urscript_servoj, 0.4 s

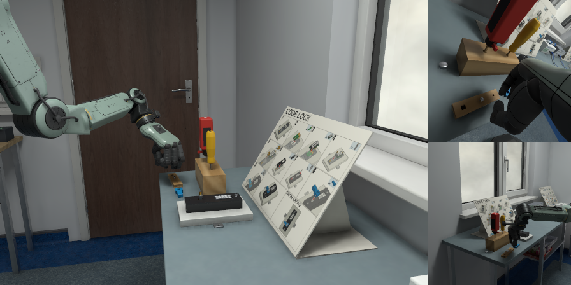R joints -35 17 80 -39 -100 92, 564 179 54, 1 -2 -100, 46 -89 2, 4, tips 22 40 129, 24 73 130, 8 52 90, -13 48 80. Torso joints 720. Base. Camera 193 -800 398, 47 85 -24, 87 -49 -1
servoj([-0.6090, 0.2924, 1.4015, -0.6764, -1.7483, 1.5986])
rq_move(246)
set_thumb([0.022, 0.040, 0.129])
set_index([0.024, 0.073, 0.130])
set_middle([0.008, 0.052, 0.090])
set_ring([-0.013, 0.048, 0.080])
set_torso([0.720])
set_base([0.000, 0.000, 0.0000])

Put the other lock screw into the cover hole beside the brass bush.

servoj([-0.6007, 0.3503, 1.2449, -0.6679, -1.6710, 1.6612])
set_thumb([0.022, 0.039, 0.129])
set_index([0.024, 0.073, 0.131])
set_base([0.000, 0.000, 0.0001])
